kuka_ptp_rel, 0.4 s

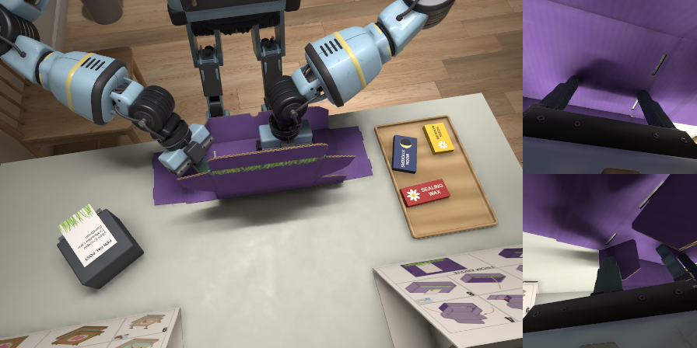R joints 65 43 -87 103 43 -43 30, 475 -118 52, 43 41 -81, -68 73 1, 0. L joints 82 17 -108 89 63 -65 80, 444 57 16, 17 0 -99, 2 100 0, 100. Torso joints 510. Base. Camera 820 -48 784, -42 5 -91, 16 99 -2

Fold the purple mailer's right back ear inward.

R: PTP_REL {A1 -0.45, A2 -5.03, A3 0.81, A4 -3.43, A5 -1.86, A6 -3.17, A7 3.25}
L: PTP_REL {A1 -0.04, A2 -0.06, A3 -0.02, A4 -0.03, A5 -0.01, A6 -0.02, A7 0.04}
